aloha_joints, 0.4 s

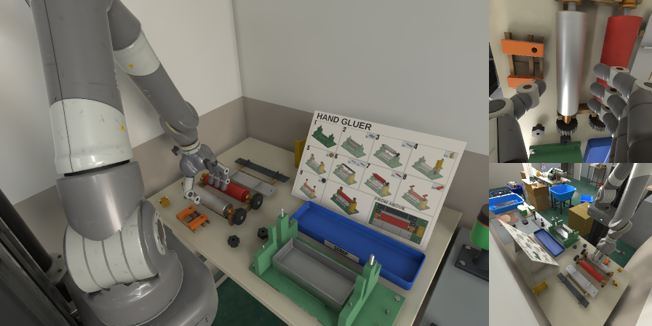R joints -60 25 -17 128 -2 25 29, 396 294 938, 15 2 -99, 98 9 15, 67, tips 0 -50 176, 30 41 178, 0 41 178, -30 41 178. Torso joints 816. Base. Camera 21 -365 1518, 53 64 -55, 72 -68 -10
[-1.041, 0.434, -0.294, 2.234, -0.028, 0.431, 0.507, 0.44, 0.000, -0.050, 0.176, 0.030, 0.041, 0.178, 0.000, 0.041, 0.178, -0.030, 0.041, 0.178, 0.816, 0.000, 0.000, 0.000]

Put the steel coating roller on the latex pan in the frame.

[-1.047, 0.451, -0.296, 2.238, -0.023, 0.403, 0.522, 0.38, 0.000, -0.042, 0.176, 0.030, 0.039, 0.178, 0.000, 0.039, 0.178, -0.030, 0.039, 0.178, 0.816, 0.000, 0.000, 0.000]
